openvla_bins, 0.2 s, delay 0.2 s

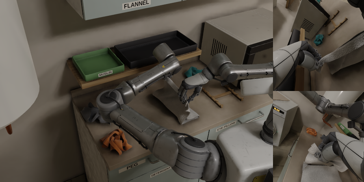R 239 47 1322, -17 80 58, -97 -4 -22, 2, tips 18 46 132, 19 66 136, 6 64 137, -11 59 130. L 153 -74 1453, -28 59 76, -74 37 -56, 1, tips 18 -45 134, 26 -61 136, 7 -62 137, -11 -53 131. Base. Camera 996, -1 -80 -61

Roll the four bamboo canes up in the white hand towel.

136 128 134 128 125 130 0 128 128 128 128 128 128 128 128 128 128 128 128 138 127 134 127 127 129 0 128 128 128 128 128 128 128 128 128 128 128 128 128 128 128
